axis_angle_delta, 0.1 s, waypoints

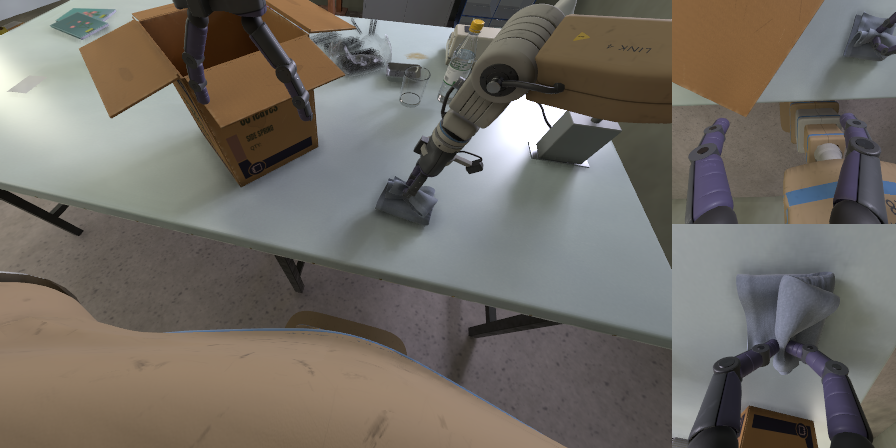R 479 -62 816, 2 20 -98, -99 16 1, 5, tips 0 -12 145, 0 9 145. L 360 198 1063, 0 0 -100, 0 -100 0, 126, tips 0 75 146, 0 -74 147. Head 14 60. Camera 96 17 1258, 48 12 -87, 24 -97 0

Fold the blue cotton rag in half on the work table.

right position: 1.4 -0.2 -0.8; rotation: 0.50 -0.74 -0.45 1.1; gripper: 0.0; thumb: 0.0 1.1 -0.4; index: 0.0 -1.4 -0.6
left position: 0.0 -0.1 0.0
